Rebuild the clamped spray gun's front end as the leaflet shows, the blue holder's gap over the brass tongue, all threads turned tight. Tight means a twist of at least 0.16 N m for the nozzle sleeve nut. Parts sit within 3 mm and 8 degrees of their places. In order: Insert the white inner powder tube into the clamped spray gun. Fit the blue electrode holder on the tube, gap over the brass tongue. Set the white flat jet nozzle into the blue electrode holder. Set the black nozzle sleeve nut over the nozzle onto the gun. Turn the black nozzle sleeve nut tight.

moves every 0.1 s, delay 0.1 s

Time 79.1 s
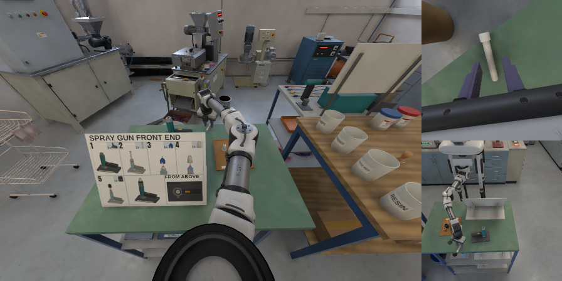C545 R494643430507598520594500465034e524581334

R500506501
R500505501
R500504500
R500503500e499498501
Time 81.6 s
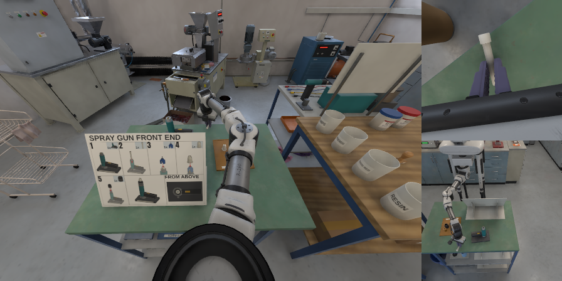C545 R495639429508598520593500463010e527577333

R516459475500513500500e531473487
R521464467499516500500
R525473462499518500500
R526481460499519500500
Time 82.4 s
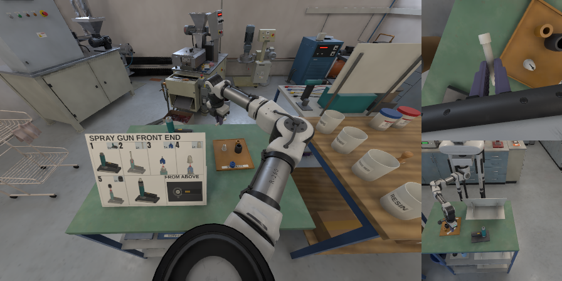C545 R512618400516598515566501425010e556563316

R524498459499519500500
R523499459499520500500
R522500458500520500500
R521500458500519500500e523495470
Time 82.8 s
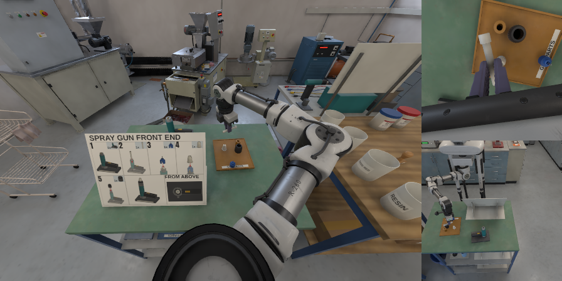C545 R522617383519598510542501409010e567561304

R519501458499519500500e520492470
R518501458499520500500e518495471
R517502458499520500500e518497469
R516503458499519500500
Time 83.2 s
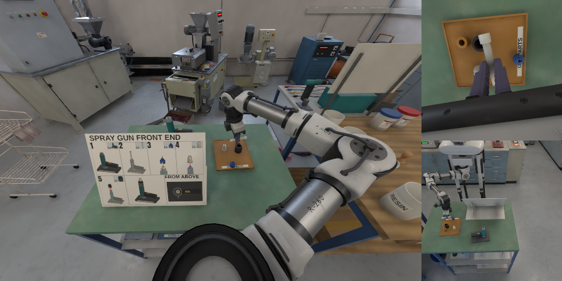C545 R529617368521598505519501402010e573559294

R515505458499519500500
R514507458500519500500
R514512459500519500500e513501467
R513517460499519500500
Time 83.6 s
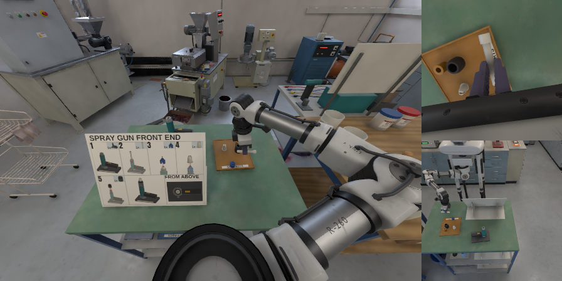C545 R536619350521598499491501400010e580559280

R512525464499518500500
R511532469500516500500
R508536477500511500500
R505535485500507500500e504514490
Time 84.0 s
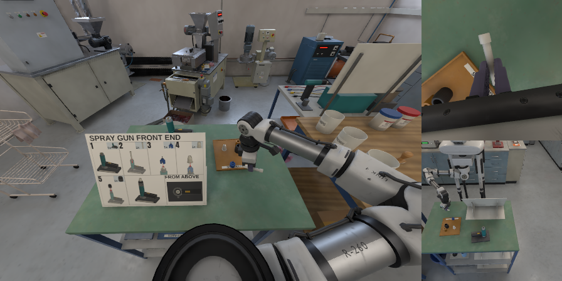C545 R542631333520598493464500407010e586565266

R502532493500504500500
R501527497
R500517499500501500500
R500508499
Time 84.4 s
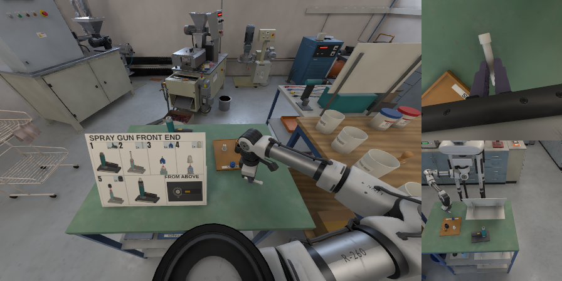C545 R542644330519598492459500409010e586570266

hold
R500500500
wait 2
R500501500
R500503500
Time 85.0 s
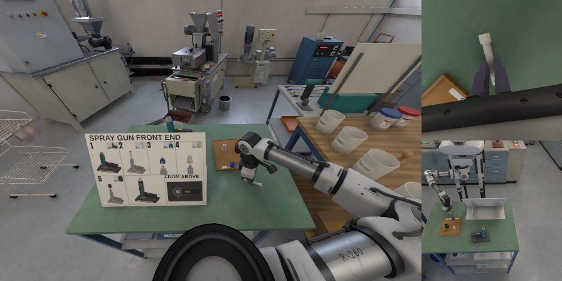C545 R543645330519598492459500409010e586571266

R500504500
R500504500
R500504500
R500504500
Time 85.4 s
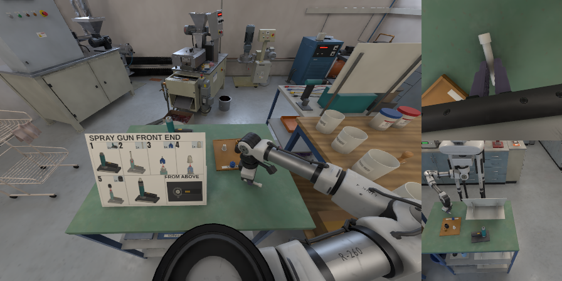C545 R543646330519598492459500409010e587571266

R500503501
R500503501
R500503500500500500526
R500500500
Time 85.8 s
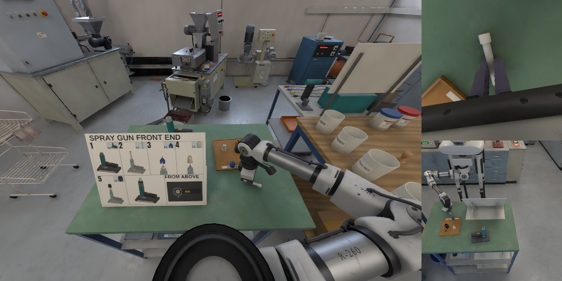C545 R543647331519598492459500409010e587572266

hold
hold
hold
hold
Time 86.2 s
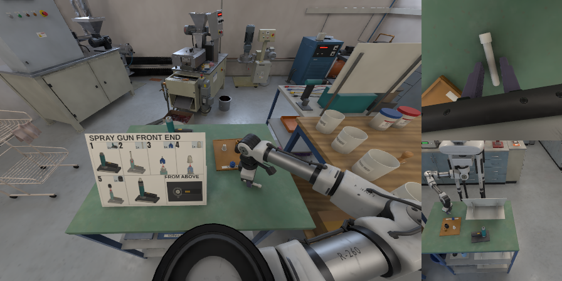C545 R543647331519598492459500409036e587572266

hold
hold
R502497499503500507500
R505495498507500515500
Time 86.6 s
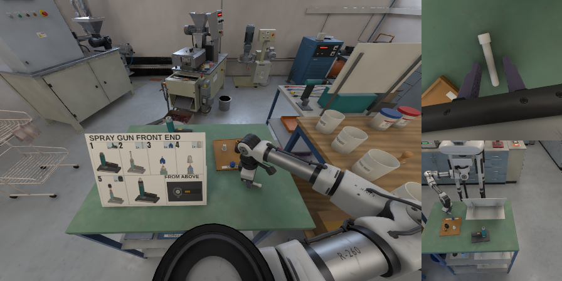C545 R543647331518598492459500409036e587573264

R507494497508500518500
R506495497508500518500
R505497498508500518500
R506498498508500518500e497524461
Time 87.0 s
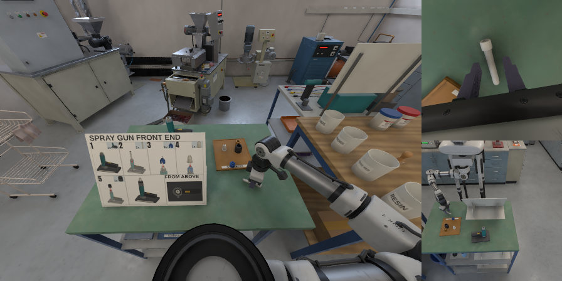C545 R545645329493600503459500409036e589582244

R506498498508500518500e495525464
R505499497508500518500e493527466
R505500497508500518500e491530469
R505499498508500518500e490529473
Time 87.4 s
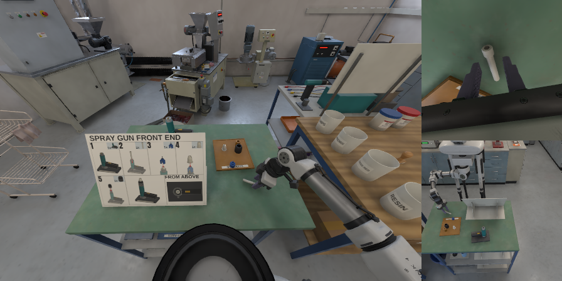C545 R547644328468593515459500409036e586593230

R506499498508500518500
R505499498508500518500
R505499498508500518500
R505499498508500518500
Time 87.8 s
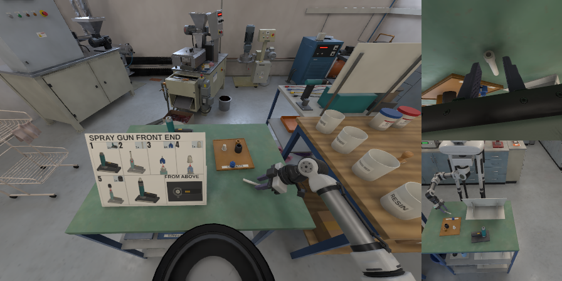C545 R550644328447582524459500409036e582602224

R505500497508500517500
R504500498507500515500
R503500499505500510500
R501500499502500505500
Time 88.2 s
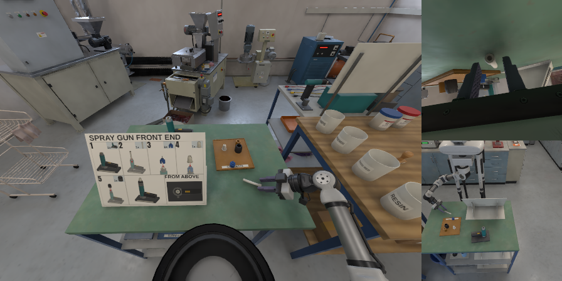C545 R552643327430563532459500409036e576614220

R500500499500500502500
R500500500
hold
hold
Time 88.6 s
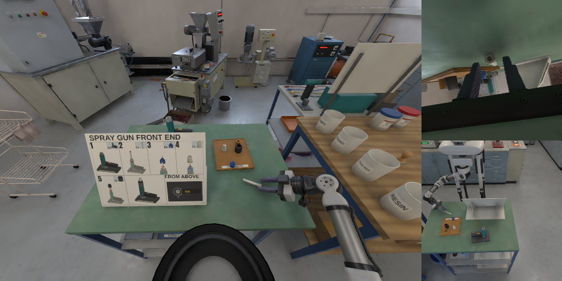C545 R552643326427559533459500409036e575617219

hold
R499502500500501500500
R499504501
R499505501
R500504500
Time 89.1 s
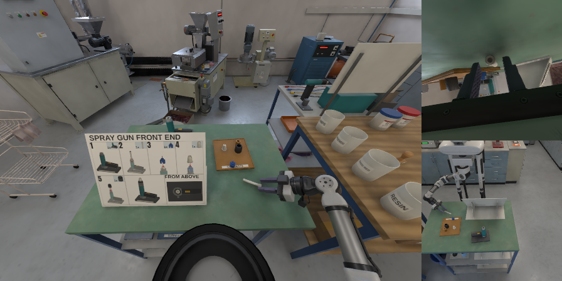C545 R552644327427559534458500409036e575617219

R500504500
R500504500
R500504500
R500500500
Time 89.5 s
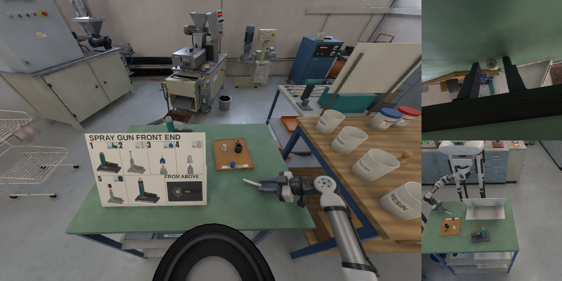C545 R552646327427559534458500409036e574618219

hold
hold
hold
hold
hold
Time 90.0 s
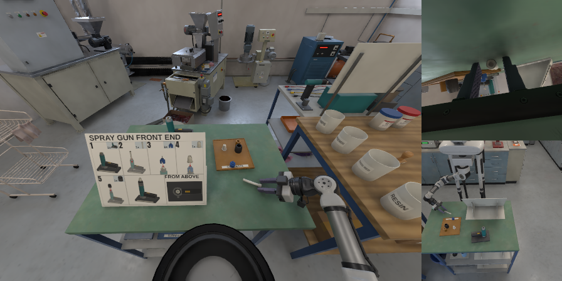C545 R552646327427559534458500409036e574618219

hold
R500499500500501500464
hold
hold
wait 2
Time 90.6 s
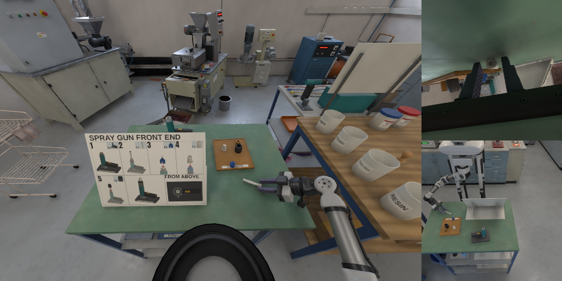C545 R552645327427559534457500410025e574618219

hold
hold
hold
R500486501500498498500
R499471503499497496500
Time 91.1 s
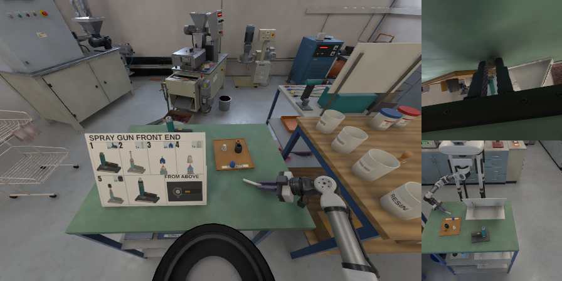C545 R552644327427560534458500409014e575617219

R497460509497494494500
R494456514496491492500
R492456519496487490500e524457541
R490459522497485489500e521453547
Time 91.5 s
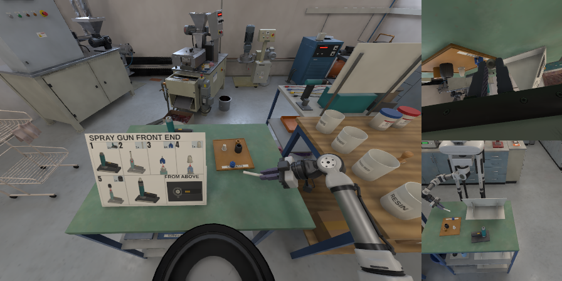C545 R550628331431568524467500406014e581607227

R489463524498485489500
R489467525498485489500
R488471526499484489500
R488474526500484488500
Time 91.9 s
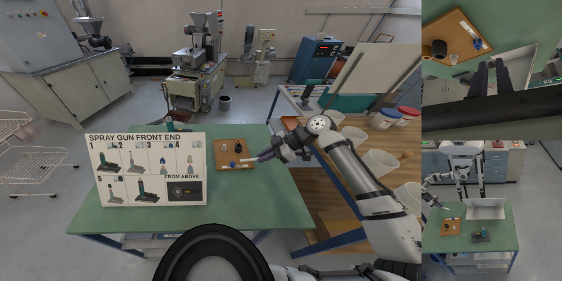C545 R545612343441581504493500400014e588585253

R487477526500485488500
R486478527501485488500
R485480528501484488500
R485481528502484488500e485470543
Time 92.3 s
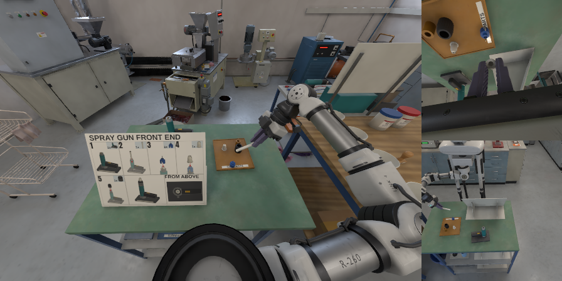C545 R539602354456590493516500401014e585572273

R484482528503485489500e483472539
R483483527504485489500
R482485527504484489500e478474536
R480486528504484489500e476468530
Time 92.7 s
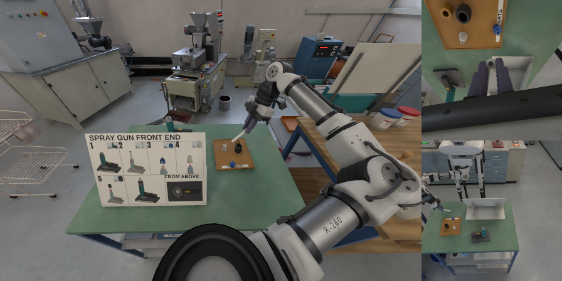C545 R533596364471595490535500406014e579564286

R479486527505484490500e475470528
R478487526506484490500e475478527
R477488526507484491500e476485525
R476488525507484491500
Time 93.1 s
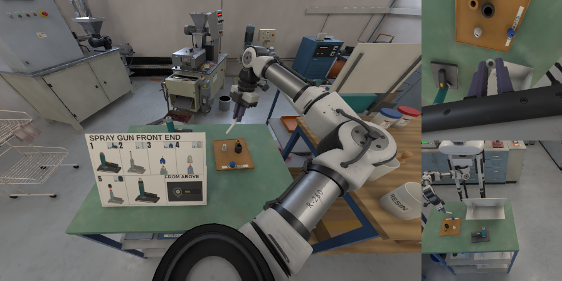C545 R522589377490599493558500419014e566551301

R474488524507484492500
R472489524508484492500
R470490523508484493500
R469490521509484493500
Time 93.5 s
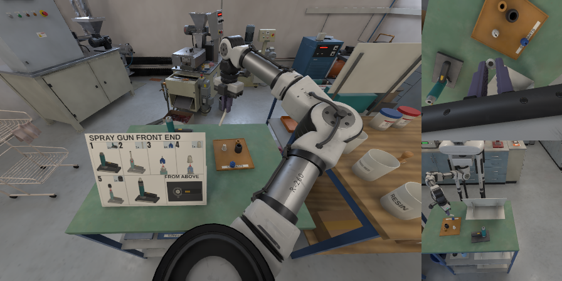C545 R511584387502600503576500435014e555547310

R468491520509484494500
R466491519509483495500
R465492518509483495500
R463492517510483495500
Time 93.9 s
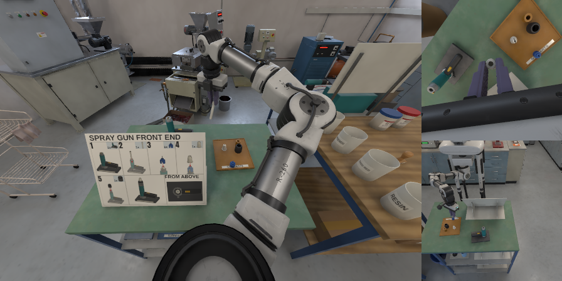C545 R497581395508598517589500455014e546545317

R461493516510484496500
R460493514510484497500e482496509
R459494512510483498500e484496508
R457494511510483499500e484500509
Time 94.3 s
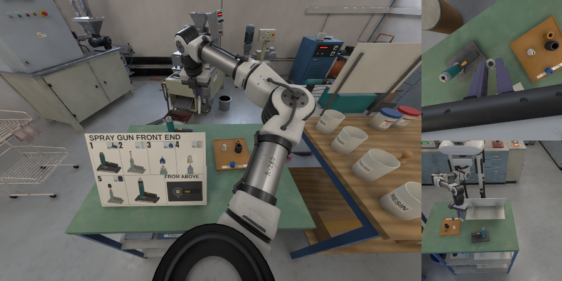C545 R480578401507594532598500478014e539544321

R454495509510483499500e485507511
R453497507510483499500e485507510
R451499503510483500500e486505508
R451502501510484501500e487504507
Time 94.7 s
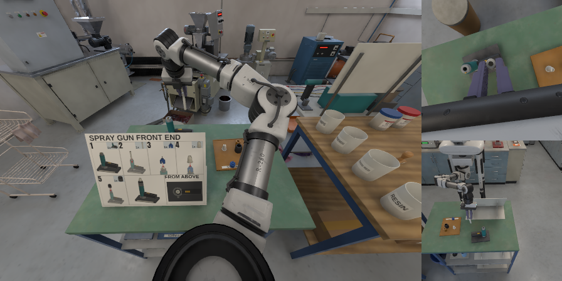C545 R460576403499589546600500503014e532546325

R455506498509486501500
R462512497508488501500
R472517497505492502500
R483519498503495501500
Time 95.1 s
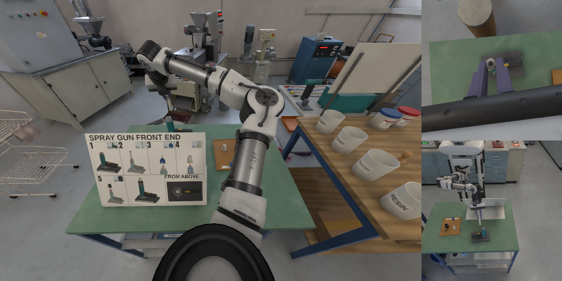C545 R444580402489583555598500520014e528550328

R492515498
R497508499
hold
hold
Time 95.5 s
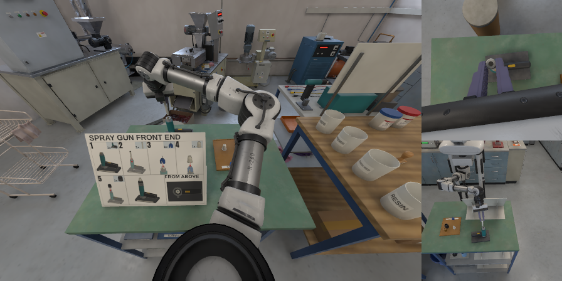C545 R442585402487582555598500522014e528552329

hold
R499501501
R498502501
R496503502
R497504501
R499506501e500500500
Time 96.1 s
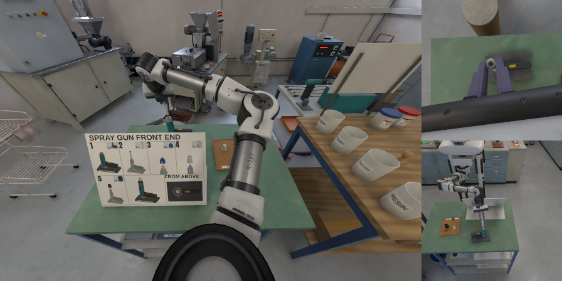C545 R440586403487582555598500522014e527553329

R501506500e503500499
R501505500e503501499
R500506500
R499506500
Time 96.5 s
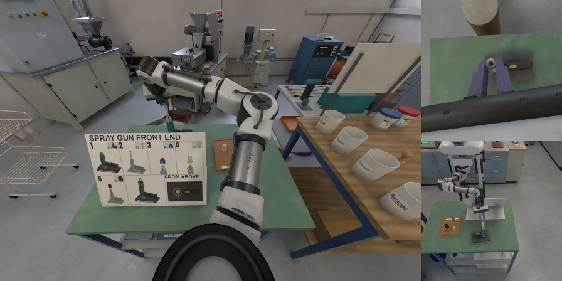C545 R441588403487582555598500522014e527553329

R499506500
R500506499
R500506500
R500506500
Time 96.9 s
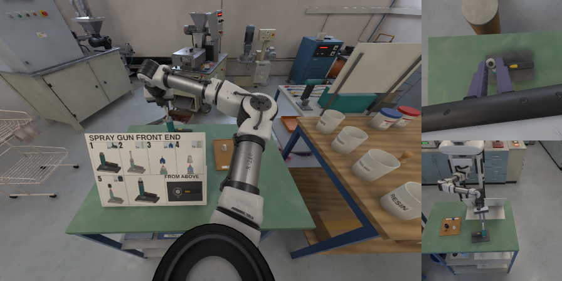C545 R440591403487582555598500522014e528554330

R500506500
R500506500
R500506500
R500506500
